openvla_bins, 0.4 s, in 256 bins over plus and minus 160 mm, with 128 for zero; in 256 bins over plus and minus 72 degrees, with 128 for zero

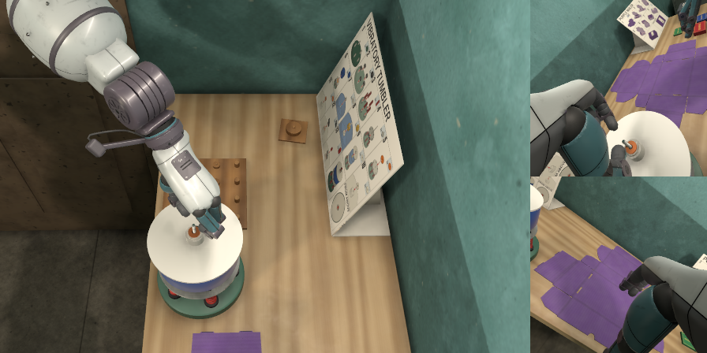R -233 411 788, -3 56 83, 100 -4 7, 119, tips 21 -14 152, 30 130 154, 6 130 154. L -122 79 966, 1 57 82, -73 -55 39, 14, tips 24 -34 133, 26 -83 135, 9 -54 93. Base. Camera 1098, 3 -55 -83

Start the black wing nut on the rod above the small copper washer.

128 128 128 128 128 128 255 128 128 128 128 128 128 128 128 128 128 123 121 128 128 128 30 128 128 128 128 128 128 128 128 128 128 128 128
